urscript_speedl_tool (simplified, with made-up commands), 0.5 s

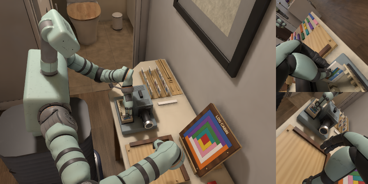R 116 841 478, 0 100 0, -9 0 100, 68, tips 13 -1 104, 18 80 105, 4 79 105. L -14 914 755, -1 100 -7, -27 7 96, 0, tips 13 -33 105, 17 -44 106, 4 -45 106. Base. Camera 1013, 3 71 71, 100 -5 0

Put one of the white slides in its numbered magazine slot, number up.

right: speedl(in_tool([0.000, 0.000, 0.000, 0.00, 0.00, 0.00]), a=5)
right: rq_move(38)
right: set_thumb([0.000, 0.000, 0.000])
right: set_index([0.000, 0.000, 0.000])
right: set_middle([0.000, 0.000, 0.000])
left: speedl(in_tool([0.000, -0.001, -0.002, 0.00, 0.00, 0.00]), a=5)
left: rq_move(238)
left: set_thumb([-0.002, 0.022, 0.005])
left: set_index([0.001, -0.017, 0.004])
left: set_middle([0.000, -0.014, 0.003])
set_base([0.000, 0.000, 0.000])
